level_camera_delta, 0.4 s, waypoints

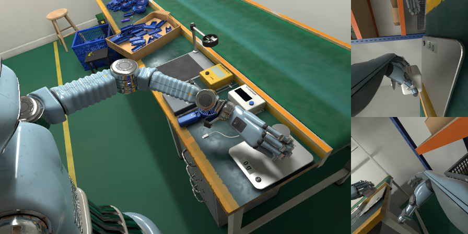R 36 682 48, 9 22 97, 99 4 -10, 108, tips 16 23 126, 25 155 127, 7 155 127, -11 156 122, -28 156 103. L 204 605 392, 79 57 24, -34 6 94, 69, tips 17 -46 128, 24 -132 128, 6 -132 128, -11 -133 122, -28 -130 106. Camera 689, -13 74 66, 98 18 0

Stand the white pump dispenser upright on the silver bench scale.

R500500500 L501507501501500497485t499490500i499510500m500504500r500503501l500499500
